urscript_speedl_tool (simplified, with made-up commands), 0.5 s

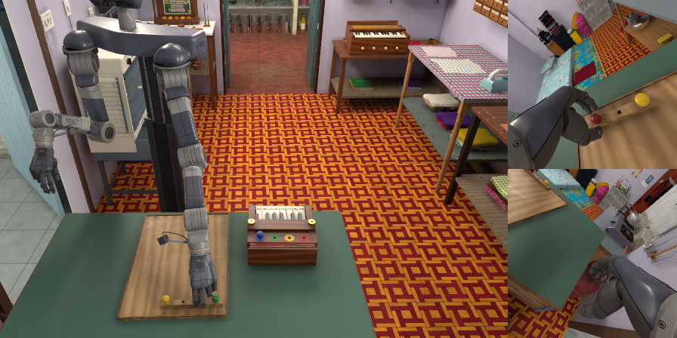R -738 892 1211, 0 100 0, 11 0 -99, 64, tips 15 7 125, 24 86 125, 6 86 125, -10 40 66, -22 39 59. L -167 1013 802, -1 100 0, -19 0 98, 32, tips 15 -23 125, 24 -71 125, 6 -71 126, -10 -40 66, -22 -39 60. Base. Camera 1890, 0 56 83, 100 0 0

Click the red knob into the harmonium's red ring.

right: speedl(in_tool([0.000, 0.000, 0.000, 0.00, 0.00, 0.00]), a=5)
right: rq_move(85)
right: set_thumb([0.000, 0.000, 0.000])
right: set_index([0.000, 0.000, 0.000])
right: set_middle([0.000, 0.000, 0.000])
right: set_ring([0.000, 0.000, 0.000])
right: set_little([0.000, 0.000, 0.000])
left: speedl(in_tool([0.000, 0.000, 0.000, 0.00, 0.00, 0.00]), a=5)
left: rq_move(219)
left: set_thumb([0.000, -0.018, 0.000])
left: set_index([0.000, 0.020, 0.000])
left: set_middle([0.000, 0.024, 0.000])
left: set_ring([0.000, 0.000, 0.000])
left: set_little([0.000, 0.000, 0.000])
set_base([0.000, 0.000, 0.000])
